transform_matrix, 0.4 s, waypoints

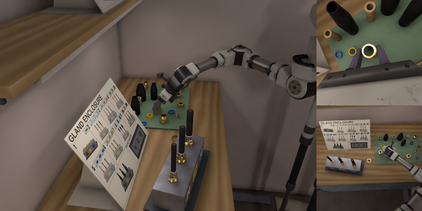R 860 -2 48, 56 -10 -82, -18 -98 0, 41. Base. Camera 563 1127 708, 22 -84 -49, -97 -24 -1
matrix: 0.808 -0.176 0.563 0.860 -0.146 -0.984 -0.098 -0.002 0.571 -0.003 -0.821 0.048; gripper: 0.041
base: 0.000 0.000 0.000

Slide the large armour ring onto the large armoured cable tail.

matrix: 0.808 -0.176 0.562 0.866 -0.146 -0.984 -0.098 -0.056 0.571 -0.003 -0.821 0.053; gripper: 0.031
